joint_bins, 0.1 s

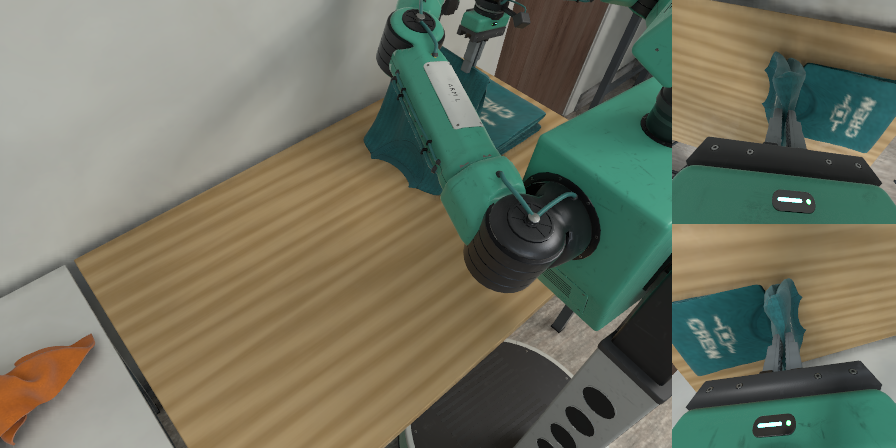R joints 94 42 -81 108 -78 89 -118, 539 -130 308, -2 21 -98, -10 97 21, 6. L joints 101 -14 -95 42 97 -103 -119, 675 -117 310, -2 20 -98, 11 -97 -20, 8. Torso joints 662. Base. Camera -154 692 989, 53 -36 -77, -55 -83 0

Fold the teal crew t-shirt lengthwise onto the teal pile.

128 128 128 128 128 128 128 10 128 129 128 129 128 128 128 10 128 128 126 128
